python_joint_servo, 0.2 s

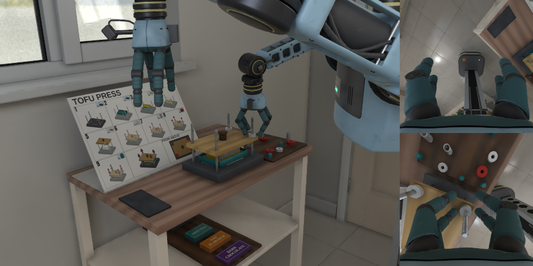R joints 60 106 -78 134 -102 79 47, 289 -419 112, -4 -14 -99, -97 26 0, 32, tips 19 -24 131, 19 24 131, -19 25 131, -19 -25 131. L joints 119 24 -99 80 -65 97 -34, 495 86 347, 0 0 -100, 0 -100 0, 112, tips 19 66 131, 19 -66 131, -19 -66 131, -19 66 131. Torso joints 686. Base. Camera 335 778 489, 11 -95 -31, -99 -10 -3
right.servo_j([1.053, 1.848, -1.357, 2.344, -1.785, 1.378, 0.818])
right.gripper.move(0.032)
right.move_thumb(0.019, -0.024, 0.131)
right.move_index(0.019, 0.024, 0.131)
right.move_middle(-0.019, 0.025, 0.131)
right.move_ring(-0.019, -0.025, 0.131)
left.servo_j([2.073, 0.412, -1.731, 1.390, -1.128, 1.701, -0.602])
left.gripper.move(0.112)
left.move_thumb(0.019, 0.066, 0.131)
left.move_index(0.019, -0.066, 0.131)
left.move_middle(-0.019, -0.066, 0.131)
left.move_ring(-0.019, 0.066, 0.131)
torso.move(0.686)
base.move(0.000, 0.000, 0.000)

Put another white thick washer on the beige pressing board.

right.servo_j([1.076, 1.868, -1.321, 2.358, -1.742, 1.418, 0.802])
right.move_ring(-0.019, -0.024, 0.131)
left.servo_j([2.074, 0.413, -1.731, 1.390, -1.128, 1.701, -0.602])
